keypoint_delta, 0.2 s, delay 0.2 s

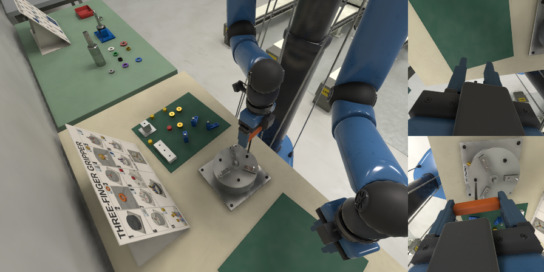R 124 543 382, 0 100 -1, -72 0 -69, 79. L 246 540 90, 0 100 0, -26 0 97, 35. Base. Camera 763, -4 82 57, 100 5 0

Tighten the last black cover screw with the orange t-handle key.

R500509500487499498512500502 L500500500 B500500500
